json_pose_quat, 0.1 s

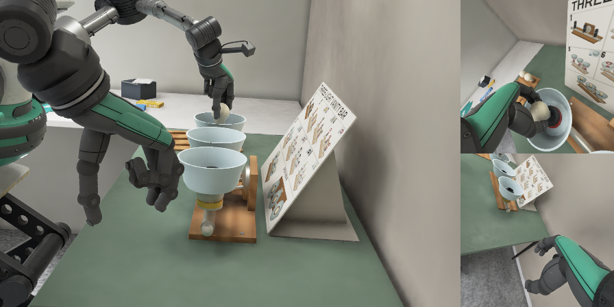R 425 -441 232, 1 -1 -100, 74 67 0, 62, tips 14 8 124, 23 85 125, 6 85 126, -10 40 66, -22 39 60. L 504 280 179, -2 0 -100, -32 -95 1, 34, tips 16 -21 125, 24 -70 125, 6 -69 125, -10 -40 61, -21 -39 55. Base. Camera 533 -945 457, 0 95 -30, 100 2 6
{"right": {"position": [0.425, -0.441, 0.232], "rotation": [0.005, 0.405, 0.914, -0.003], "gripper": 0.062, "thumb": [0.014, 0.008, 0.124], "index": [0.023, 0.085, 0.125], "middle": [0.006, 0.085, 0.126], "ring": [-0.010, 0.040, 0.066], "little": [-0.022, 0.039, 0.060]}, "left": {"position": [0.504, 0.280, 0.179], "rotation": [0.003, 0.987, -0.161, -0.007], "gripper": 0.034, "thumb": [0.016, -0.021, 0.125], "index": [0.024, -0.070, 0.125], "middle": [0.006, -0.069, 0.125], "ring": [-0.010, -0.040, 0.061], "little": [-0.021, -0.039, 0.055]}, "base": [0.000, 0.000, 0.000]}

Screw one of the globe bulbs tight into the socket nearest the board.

{"right": {"position": [0.424, -0.441, 0.232], "thumb": [0.015, 0.008, 0.124], "ring": [-0.010, 0.041, 0.065], "little": [-0.021, 0.039, 0.060]}, "left": {"position": [0.503, 0.279, 0.179], "rotation": [0.005, 0.919, -0.395, -0.003], "gripper": 0.019, "thumb": [0.016, -0.039, 0.121], "index": [0.022, -0.061, 0.123], "middle": [0.006, -0.060, 0.122], "ring": [-0.010, -0.040, 0.058], "little": [-0.021, -0.040, 0.053]}}
